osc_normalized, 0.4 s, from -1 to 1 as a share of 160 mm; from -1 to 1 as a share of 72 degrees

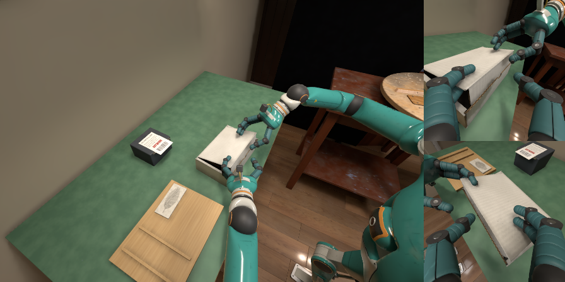R 595 -85 124, 39 67 -63, 87 -49 1, 67, tips 0 -43 145, 12 41 147, -12 42 147. L 564 13 108, 47 -85 -22, -85 -51 16, 67, tips 0 43 145, 12 -41 147, -12 -42 147. Base. Camera 421 409 641, 38 -57 -73, -81 -58 2

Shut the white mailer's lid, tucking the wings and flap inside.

[0.000, 0.001, -0.044, 0.000, 0.000, 0.000, -0.07, 0.000, 0.000, 0.000, 0.000, 0.000, 0.000, 0.000, 0.000, 0.000, -0.002, 0.011, 0.003, 0.000, 0.000, 0.000, -0.07, 0.000, 0.000, 0.000, 0.000, -0.008, 0.000, 0.000, 0.008, -0.001, 0.000, 0.000, 0.000]
